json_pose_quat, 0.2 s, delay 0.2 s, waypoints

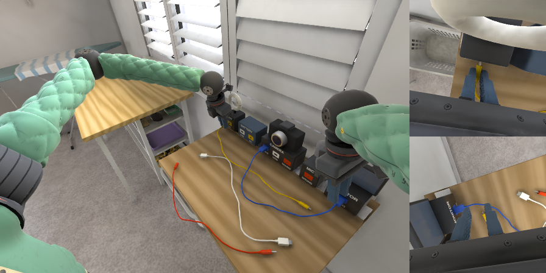R 794 36 134, 4 -20 -98, -98 -21 0, 25. L 689 512 52, 20 6 -98, 30 -96 0, 9. Camera 459 -151 575, 16 76 -64, 95 -30 -12
{"right": {"position": [0.794, 0.036, 0.134], "rotation": [0.066, 0.775, -0.623, 0.080], "gripper": 0.025}, "left": {"position": [0.689, 0.512, 0.052], "rotation": [0.014, -0.983, -0.149, -0.103], "gripper": 0.009}}

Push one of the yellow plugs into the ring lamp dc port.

{"right": {"rotation": [0.066, 0.776, -0.622, 0.080]}, "left": {"position": [0.706, 0.518, 0.052], "rotation": [0.014, -0.983, -0.150, -0.104], "gripper": 0.000}}
